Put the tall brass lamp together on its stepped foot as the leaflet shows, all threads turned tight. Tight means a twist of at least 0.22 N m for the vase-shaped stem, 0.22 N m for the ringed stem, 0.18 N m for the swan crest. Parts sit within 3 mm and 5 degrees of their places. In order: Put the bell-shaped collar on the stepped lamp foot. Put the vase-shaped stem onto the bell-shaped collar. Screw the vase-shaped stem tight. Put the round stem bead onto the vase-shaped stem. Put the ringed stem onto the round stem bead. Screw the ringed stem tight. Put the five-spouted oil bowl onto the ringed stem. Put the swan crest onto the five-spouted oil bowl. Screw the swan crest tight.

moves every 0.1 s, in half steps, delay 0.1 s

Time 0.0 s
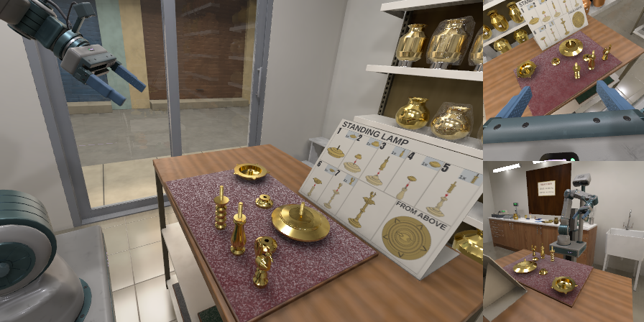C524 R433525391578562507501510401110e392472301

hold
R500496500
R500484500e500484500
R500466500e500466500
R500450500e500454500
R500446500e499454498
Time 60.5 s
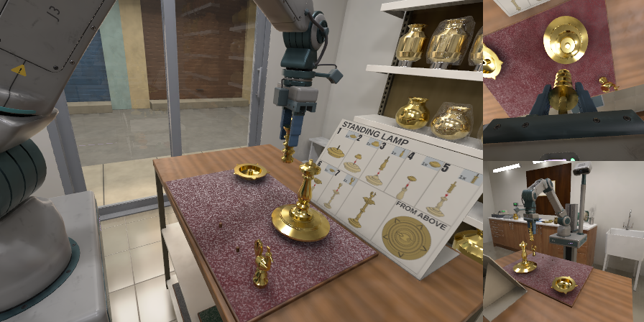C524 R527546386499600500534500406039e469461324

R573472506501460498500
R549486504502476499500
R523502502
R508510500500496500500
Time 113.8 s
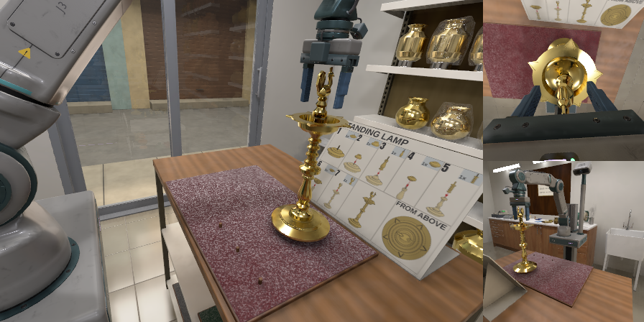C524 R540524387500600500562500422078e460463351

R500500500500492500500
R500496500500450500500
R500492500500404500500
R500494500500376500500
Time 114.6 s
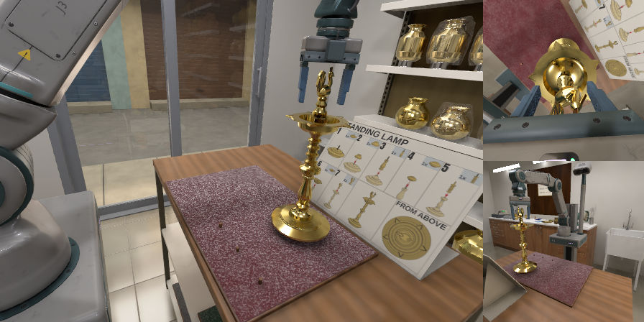C524 R540523387500600500600500509078e462463346

R500500500501370502500
R499500498501370502500
R500500500500370500500
R500500500500370500500
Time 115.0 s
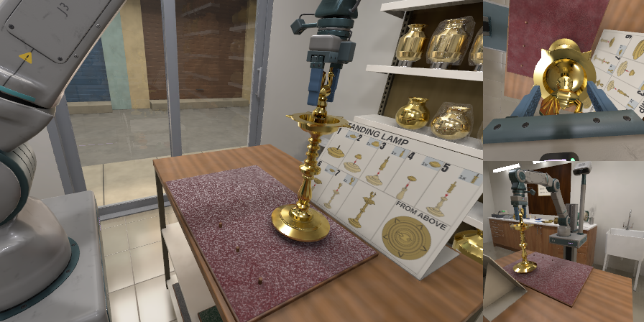C524 R540523387500600499555500584078e464463343

R500500500500370500500
R500500500501372502500
R500500500501372502500
R500500500500370500500
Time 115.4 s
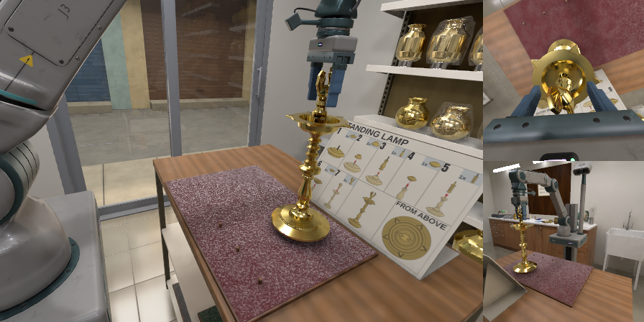C524 R540523387500600500469500595078e466462339

R500500500500370500500
R500500500500370500500
R500500500500370500500
R500500500500370500500
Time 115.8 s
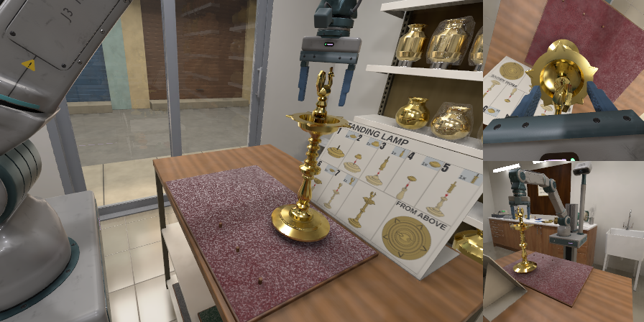C524 R540523387500600500406500535078e468463336

R500500500500370500500
R500500500500370500500
R500500500500370500500e518508476
R500500500500372500500
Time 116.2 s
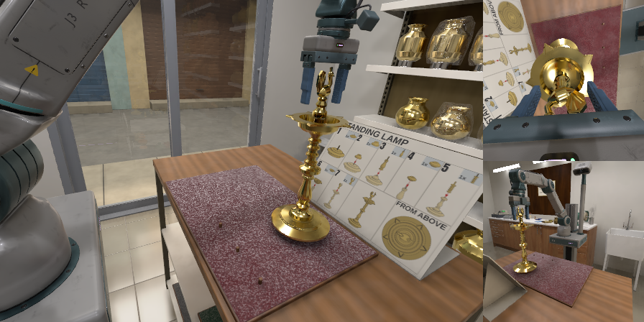C524 R540523387500600500414500448078e471464332

R502500499500372500500
R500500500500370500500
R498500501501370502500
R500500500501370502500
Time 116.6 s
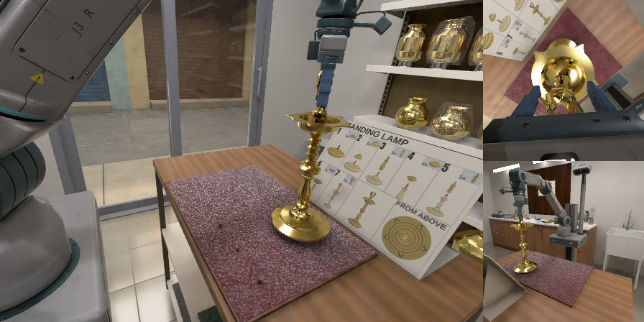C524 R540523387501600500487500401078e474466328

R502500499500378500500
R500500500500420500500
R498500499500466500500
hold
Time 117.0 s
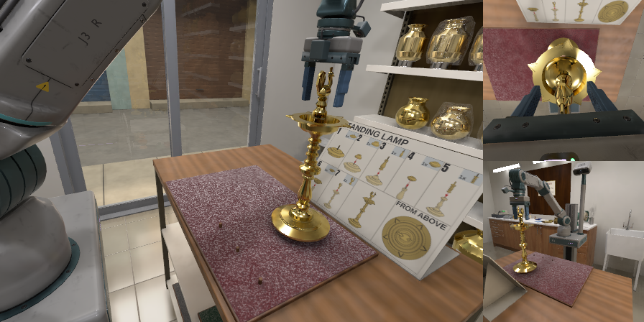C524 R540523387500600499562500422078e478468325

hold
hold
R500500500500502500460
R500500500500502500460
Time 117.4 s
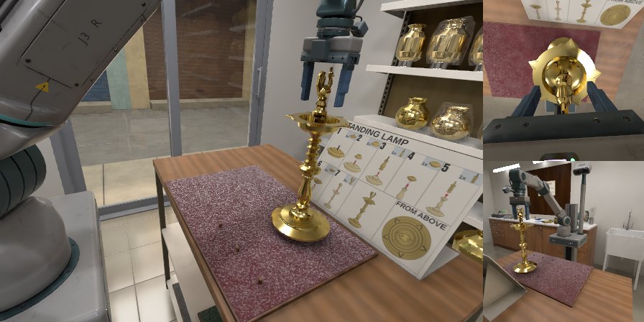C524 R540523387500600500563500422078e477468325

R500500500500500500460
R500500500500500500461
hold
hold
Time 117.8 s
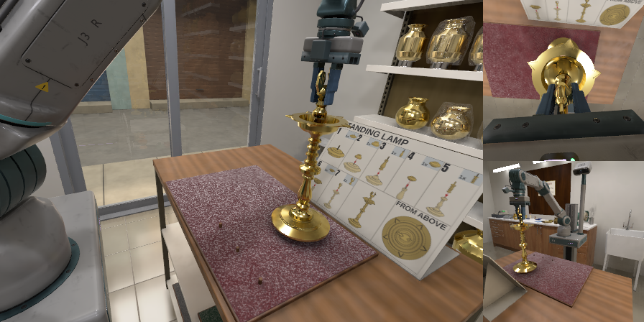C524 R540523386500600500562500422026e477468325

R499500502500526500500
R499500502500574500500
R499502502500612500500
R500502500500626500500
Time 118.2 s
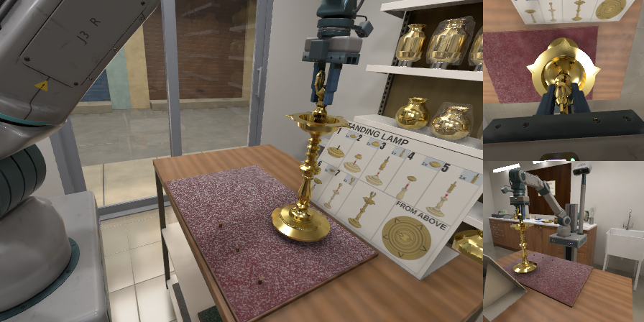C524 R540523387500600500544500410026e477467326

R500502500500628500500
R499502498500628500500
R499502498500628500500
R499502498498628501500
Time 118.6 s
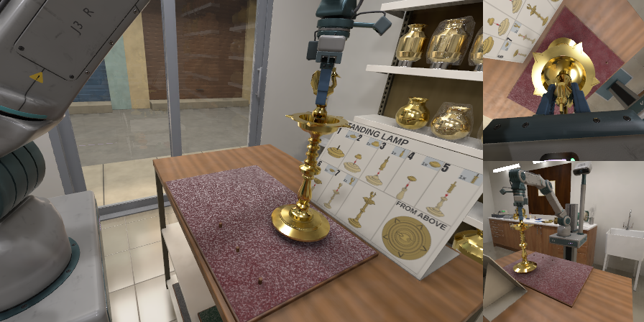C524 R540523387500600500460500409026e473465330

R499502496498630501500
R498502494498630501500
R496502495498628501500
R497502497498628501500
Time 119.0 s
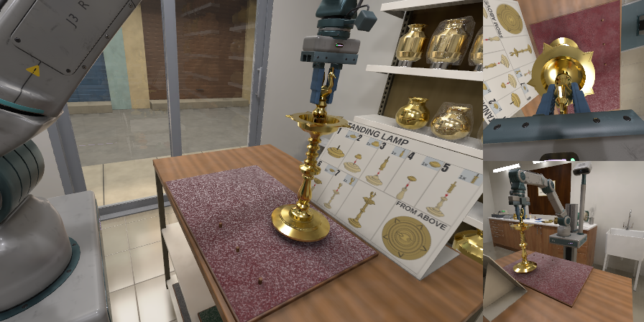C524 R540523387500600500403500474026e470464333

R497502497498628501500
R497502497498630501500
R496502495500630500500
R495502497500628500500e491496511
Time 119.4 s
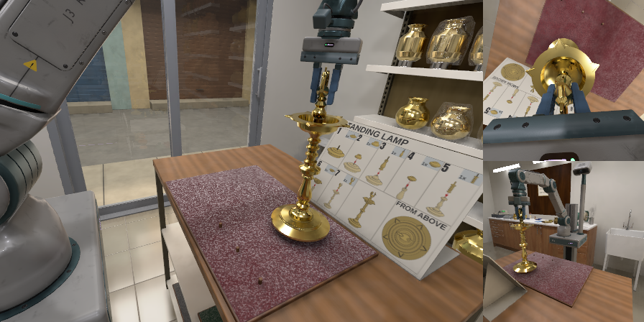C524 R540523387500600500419500558026e468463337

R495502497500628500500
R496502499498628501500
R496502499498628501500
R496502499498628501500
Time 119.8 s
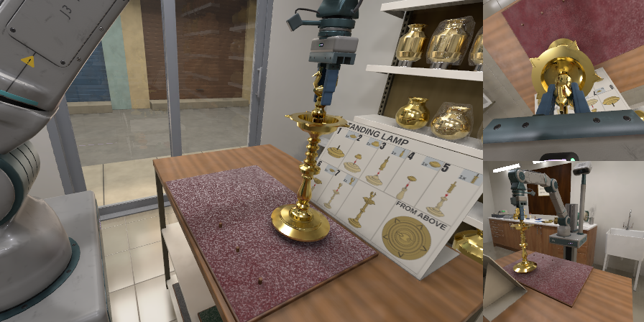C524 R540523387500600500494500600026e466463340

R496502499498628501500
R494502500498630501500
R494502500498628501500
R492502502498628501500
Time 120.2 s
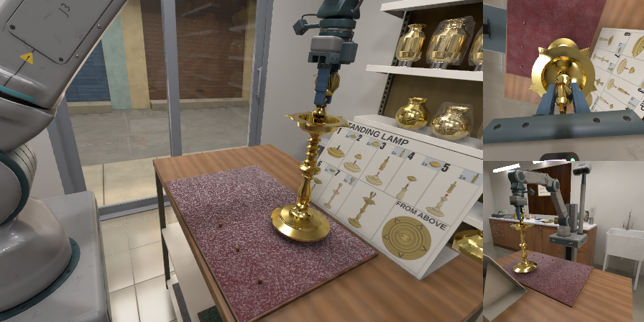C524 R541523386500600500574500567026e464463344

R493502504498628501500
R493502504500628500500
R497502503500628500500
R497502503500628500500
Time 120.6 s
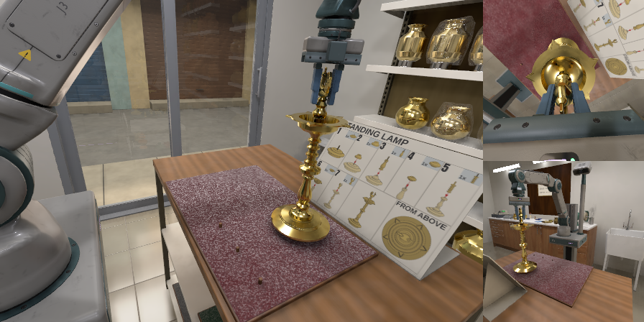C524 R540523386500600500599500485026e461463348

R497502503500606500500
R499502502500566500500
R499500502500530500540
R499500502500510500540
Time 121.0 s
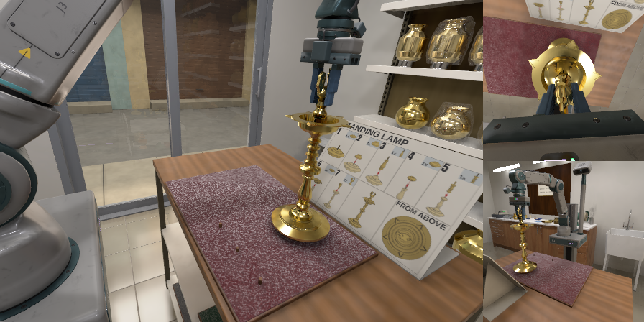C524 R540524386500600500565500424026e460464351

R499500502500502500540
R500502500500500500519
hold
hold
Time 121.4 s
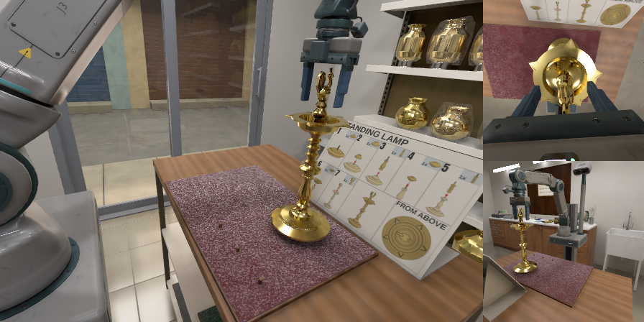C524 R540524387500600500562500421078e459464351

R499498498498472501500
R499494498498424501500
R500492500500386500500
R502496499500372500500
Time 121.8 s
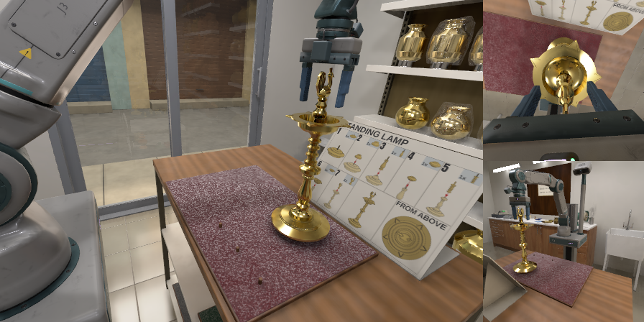C524 R540523387500600499577499436078e460464350

R500498500500370500500
R500500500501370502500
R500500500501370502500
R500502500501372502500
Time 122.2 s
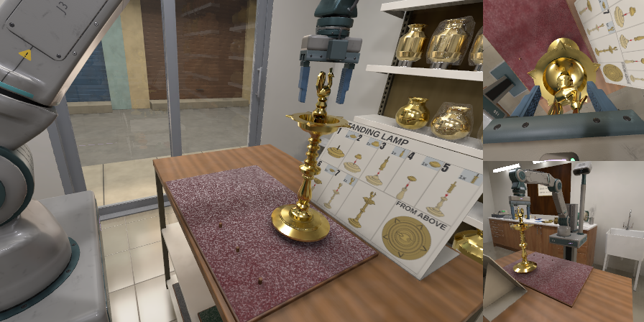C524 R540523387500600499598500520078e462463346

R500502500500372500500
R499500498500370500500
R499500498500370500500
R500500500501370502500
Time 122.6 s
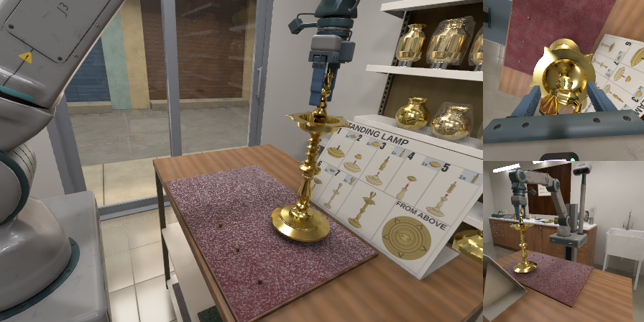C524 R540523387501600500546500589078e464462343

R500500500499370502500
R500500500498370501500e516502477
R500502500500370500500
R500500500501370502500
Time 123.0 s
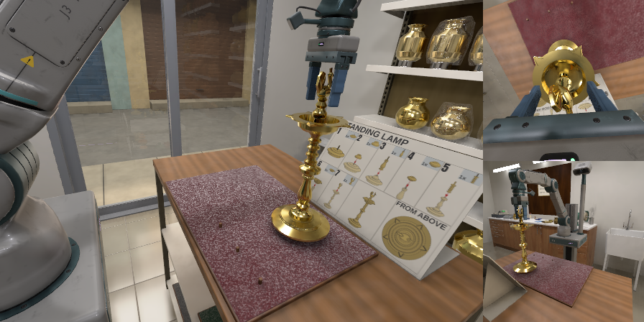C524 R540523387500600499459501591078e466463339

R500502500501370502500
R501500502500372500500
R500500500500372500500
R499500498500370500500
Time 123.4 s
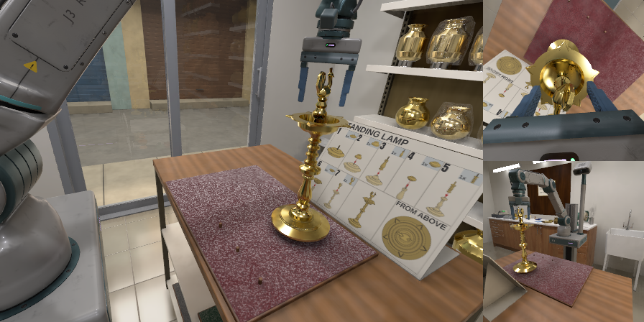C524 R540523387500600499403500525078e469463335

R500502500501370502500
R500500500501370502500
R500500500500370500500
R500500500500370500500
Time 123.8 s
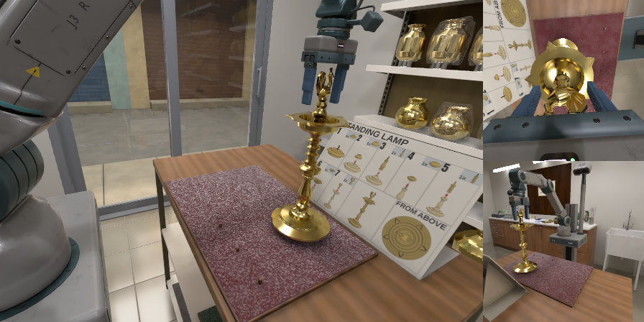C524 R540523387500600499420500440078e472464332

R499500498500370500500
R500500500501370502500
R500502500501370502500
R500502500501372502500
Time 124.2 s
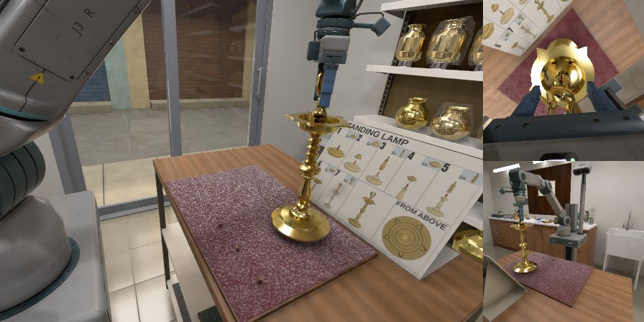C524 R540523387500600499498499400078e475466328

R500500500500398500500
R500500500502444499500
hold
hold
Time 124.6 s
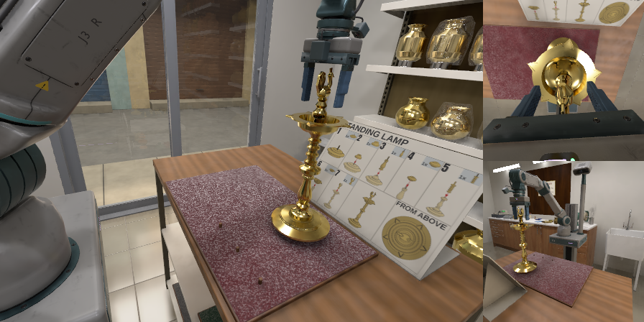C524 R540523387500600499562499421078e477467325

hold
R500500500500502500460
R500500500500500500460
R500500500500500500460
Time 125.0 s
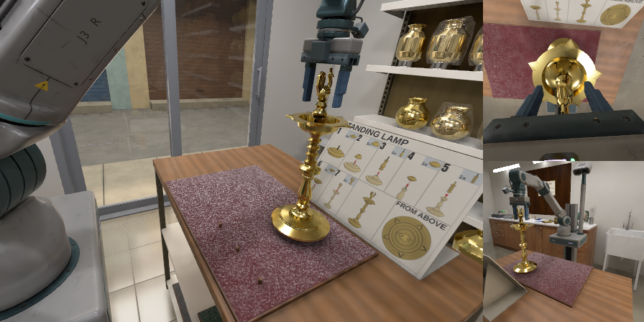C524 R540523387500600500562500421054e477467325

R500500500500500500461
hold
hold
R498500501500526500500
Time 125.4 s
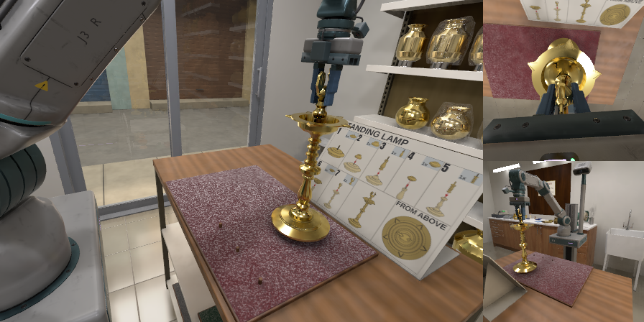C524 R540523387500600500562500421026e477467325

R498500501498574501500
R498500501498612501500
R498500501500626500500
R498500501499628498500
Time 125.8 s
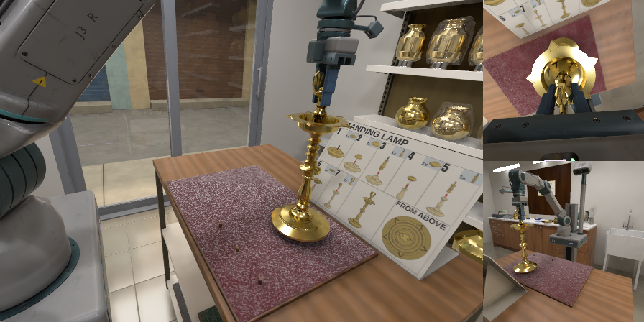C524 R540523387500600500513500401026e476466327

R499500498498630499500
R499500498498630501500
R499500496498628501500
R497500497498628501500e489496514
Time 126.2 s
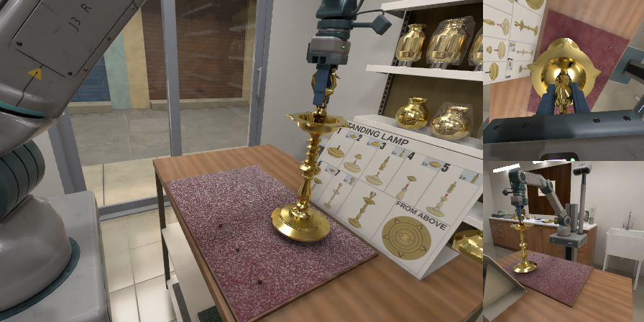C524 R540524387500600500431500427026e472464331

R497500497498628501500
R497502497498628501500
R497502497498630501500
R495502497498630501500
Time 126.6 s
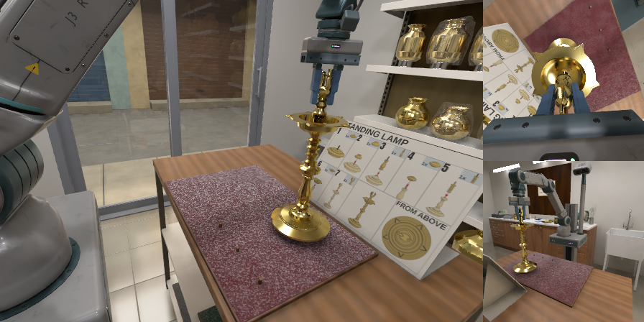C524 R540524387501600500400501507026e470464334

R495502497500628500500
R495502497500628500500
R495502497500628500500
R496502499500628500500
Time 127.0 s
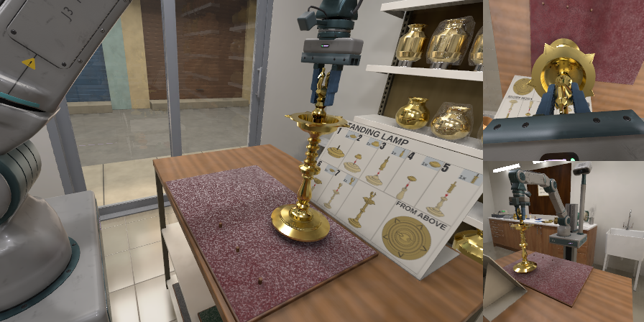C524 R540524387501600500443500582026e467463338

R496502499500628500500
R496502499500630500500
R496502499498630501500
R496502499498628501500
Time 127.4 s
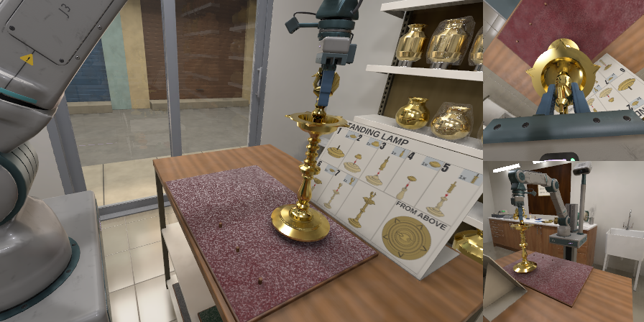C524 R540524387500600500539500592026e464463342

R496502499498628501500
R494502502498628501500
R494500502500628500500
R494500502500628500500
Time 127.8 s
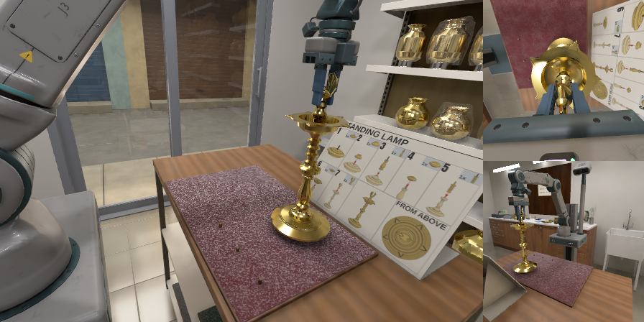C524 R540524386500600500592500539026e463463345

R494500502500628500500
R496500501500628500500
R497500503498628501500
R497500503498606501500
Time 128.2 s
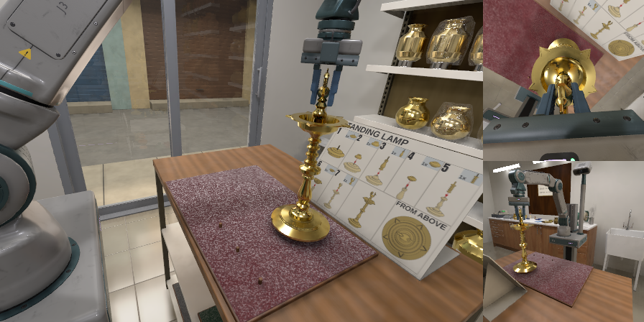C524 R540524386500600500588500453026e461463349

R499500502500566500500
R498500501499530498540
R498500501499510498540
R498500501500502500538
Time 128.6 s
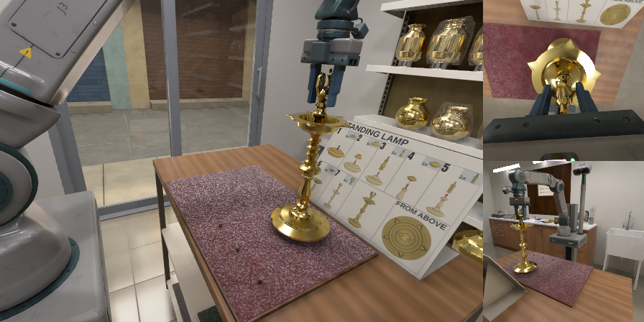C524 R540524387500600500561500421056e459464352

hold
hold
hold
hold
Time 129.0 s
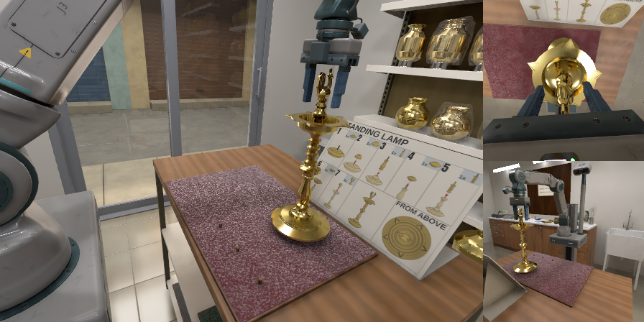C524 R540524387500600500561500421071e459464352

hold
R502498499500474500500
R500494500500426500500
R500494500500386500500
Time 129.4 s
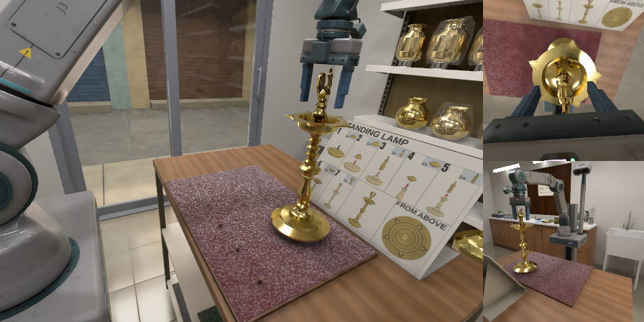C524 R540524387500600500570500429078e459464351

R499496498500372500500
R502500499500370500500
R500500500500370500500e514496475
R500500500500370500500
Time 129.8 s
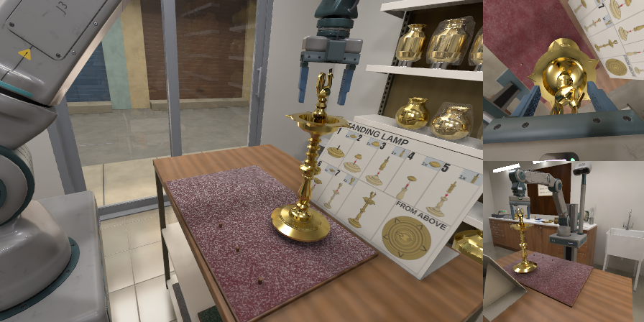C524 R540523387500600500600500508078e461463348

R499500498501370502500
R500500500499370502500
R500502500498372501500
R500500500500372500500
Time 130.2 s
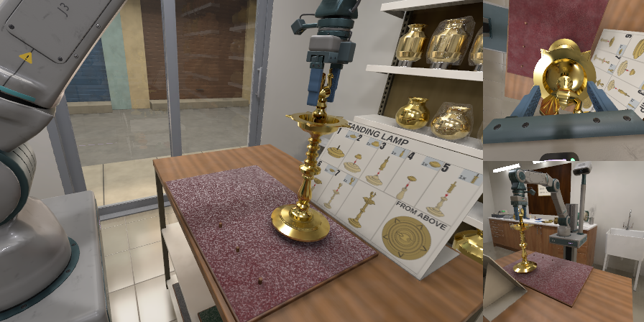C524 R540523387500600499556501583078e464463343

R499500498501370502500
R500500500501370502500
R500502500500370500500
R500500500500370500500
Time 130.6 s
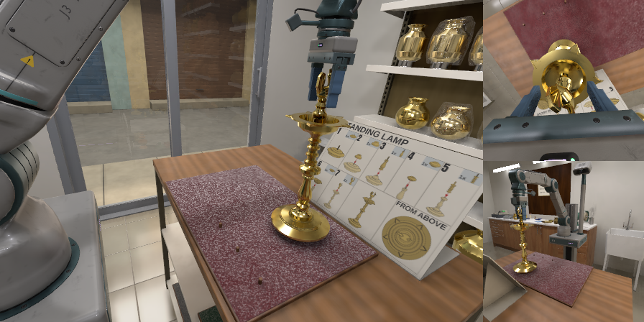C524 R540523387500600500470500595078e466463340

R500500500500370500500
R500502500501370502500
R500502500501370502500
R500500500500370500500
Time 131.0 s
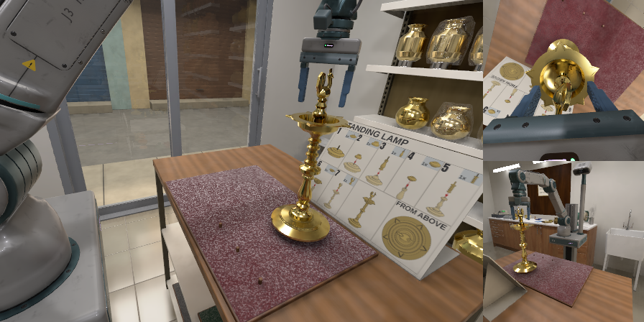C524 R540524387500600500407500536078e468463336

R500500500500372500500
R500500500500372500500
R500500500500370500500
R500500500500370500500
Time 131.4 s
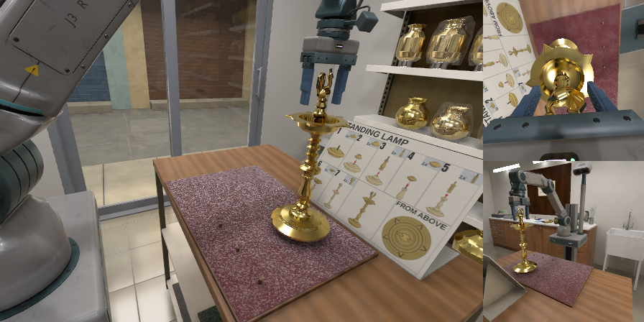C524 R540524387500600500413500450078e471464333

R500500500500370500500e518508476
R500502500500370500500
R499502498501370502500
R498502499501370502500
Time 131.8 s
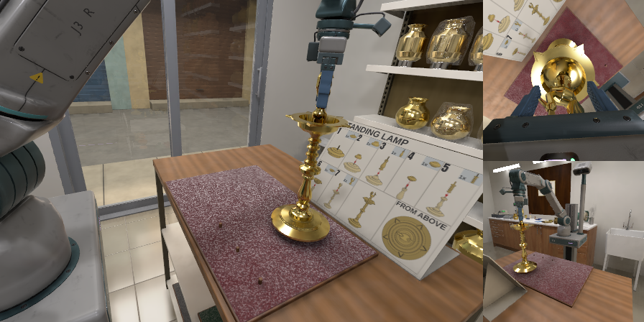C524 R540524387501600500486500401078e474465329

R500500500500370500500
R500500500500398500500
R500500500500446500500
hold
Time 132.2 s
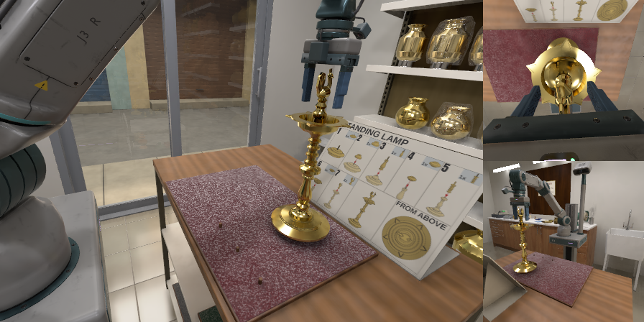C524 R540524387500600499559499420078e477467325

hold
R500498500500500500500
hold
R500500500
R500500500500500500460
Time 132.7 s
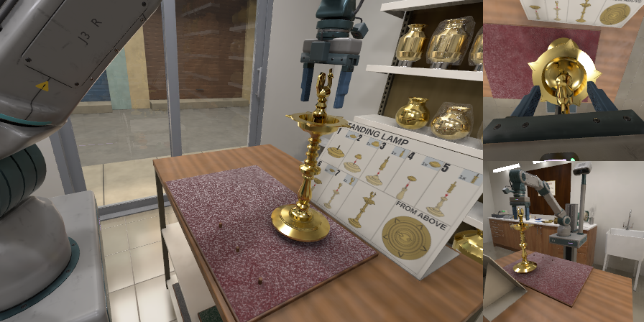C524 R540524387500600499562499421078e477467325

R499500498500500500460
R500500500500500500460
R500500500500500500462
hold
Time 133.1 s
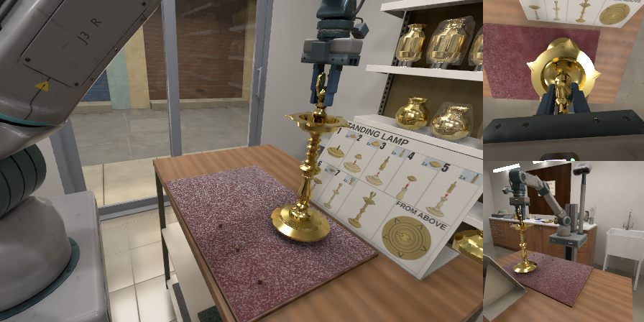C524 R540524386500600499561499421026e477467325

hold
R498500501500508500500
R498500501500548500500
R498502501500594500500
R500502500500620500500
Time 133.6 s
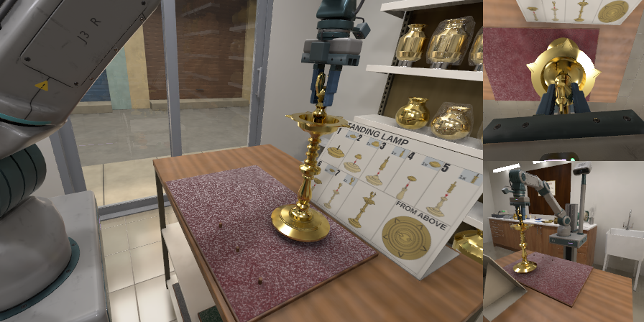C524 R540524387500600499552499415026e477467325

R500502500500624500500
R500502500500626500500
R499502498499626498500
R499502498499626498500
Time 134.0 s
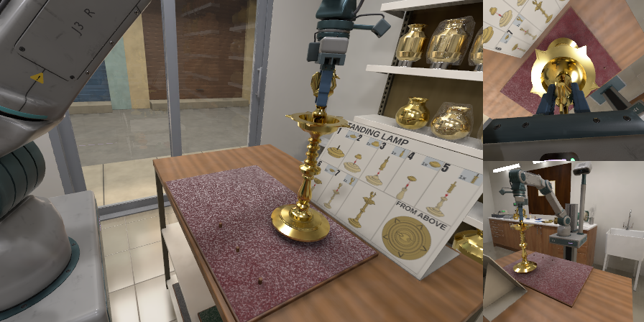C524 R540524387500600500471500404026e474465329

R499502496500626500500
R499502496500626500500
R497502497500626500500
R497502497498626501500
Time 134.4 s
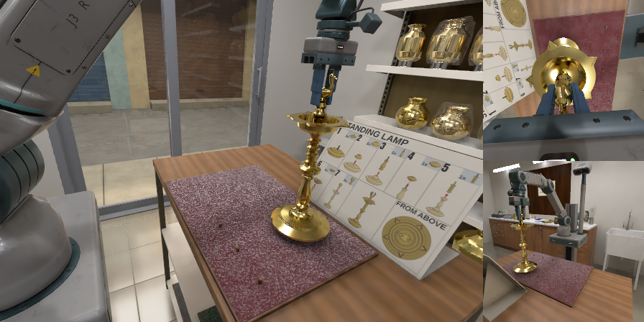C524 R540524387500600500408500460026e470464333

R497502497498626501500
R497502497498626501500
R495502497500624500500
R495502497500624500500
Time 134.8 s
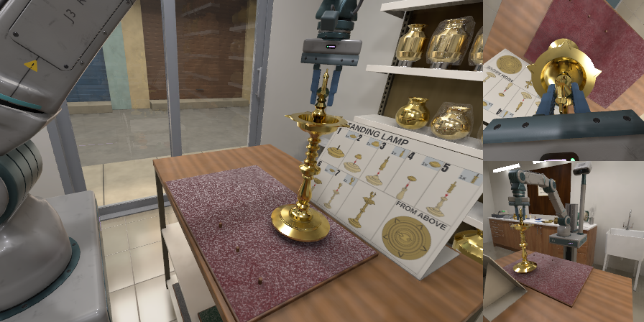C524 R540524387500600500411500545026e468463337

R495502497500626500500
R498502499500626500500e491498511
R496502499498626501500
R496502499498626501500
